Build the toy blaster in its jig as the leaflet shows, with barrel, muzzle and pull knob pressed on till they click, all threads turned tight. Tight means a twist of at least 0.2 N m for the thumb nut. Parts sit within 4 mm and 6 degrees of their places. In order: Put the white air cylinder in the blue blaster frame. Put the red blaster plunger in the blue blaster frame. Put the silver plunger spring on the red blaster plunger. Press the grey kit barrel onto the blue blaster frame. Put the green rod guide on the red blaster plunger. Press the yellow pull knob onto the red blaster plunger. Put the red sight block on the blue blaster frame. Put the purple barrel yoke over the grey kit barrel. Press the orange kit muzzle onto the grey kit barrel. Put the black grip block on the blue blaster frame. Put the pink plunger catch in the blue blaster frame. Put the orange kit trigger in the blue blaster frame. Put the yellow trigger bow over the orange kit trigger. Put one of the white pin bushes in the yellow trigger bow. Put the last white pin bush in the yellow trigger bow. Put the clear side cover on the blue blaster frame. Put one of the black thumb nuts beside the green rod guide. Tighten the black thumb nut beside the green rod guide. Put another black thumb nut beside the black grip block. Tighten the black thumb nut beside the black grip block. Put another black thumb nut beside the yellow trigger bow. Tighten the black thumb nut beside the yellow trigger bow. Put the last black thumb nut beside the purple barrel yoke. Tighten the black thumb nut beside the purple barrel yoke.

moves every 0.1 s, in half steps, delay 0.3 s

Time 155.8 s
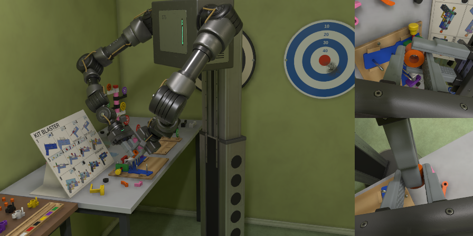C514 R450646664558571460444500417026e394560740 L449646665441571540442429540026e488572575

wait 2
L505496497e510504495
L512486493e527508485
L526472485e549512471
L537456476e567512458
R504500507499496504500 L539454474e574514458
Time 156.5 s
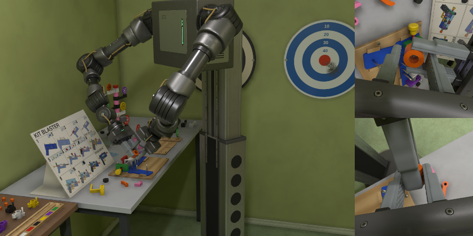C514 R450646664558571460444500417026e394560740 L449645665441571540442429540037e490573574

R504500522495488511500 L529464480e557508469
R504502547489474524500 L519478487e532504483
R504504576485460537500
R506504602481446549500e486470540
R509504614480436552500e489470543
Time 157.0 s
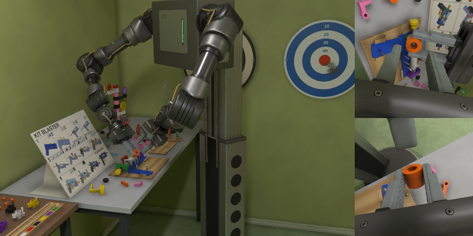C514 R451646666557572461447497415026e393559741 L457636660442571540442429540037e503575566

R511508616484430552500
R513514615487428548500e508494549
R511518614490426547500e518508558
R511524616494422546500e528520565
R507530615499422544500e535526565
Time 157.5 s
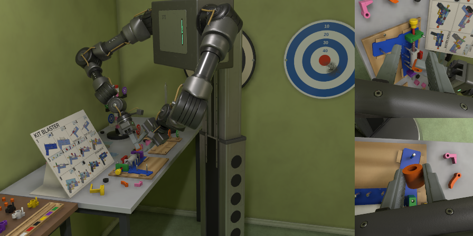C514 R453648693539588474505470405026e391553753 L457635659441571540442429540037e504575565

R508534611502420540500e542528567
R509536609506420535500e548528569
R508536603509424532500e552524570
R505530585509436526500e548518563
R506520562507454517500e537510545
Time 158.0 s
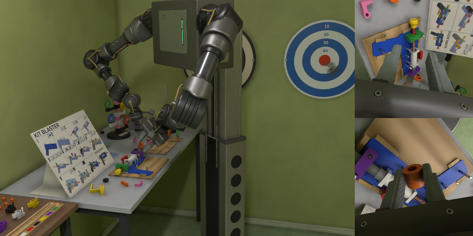C514 R455654719517598489568480430026e398557767 L457635659441571540442429540037e504575565

R502510536505474510500
hold
R499502502
hold
hold
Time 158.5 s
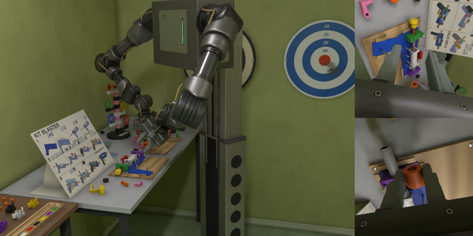C514 R456661739500600500596500471026e408561780 L457635659441571540442429540037e504575565

R495504515502500499500
R490508533507500498500
R484514554512500495500
R482518566516500495500
R481524563523500492500
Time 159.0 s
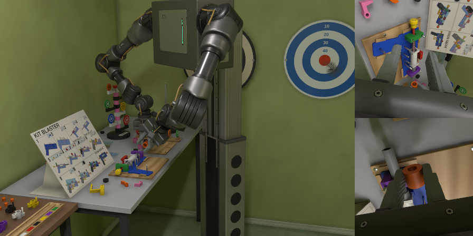C514 R456661740500600501596500471026e408561780 L457635659441571540442429540037e504575565

R485528550530500492500
R490526526532500491500
R495522509532500491500
R498512499521500494500
hold
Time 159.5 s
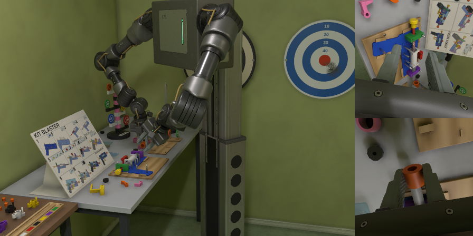C514 R452666754506598517596499471026e406560779 L457635659441571540442429540037e504575565

hold
hold
R501506498502500501500
R500510494504500501500
R499506491
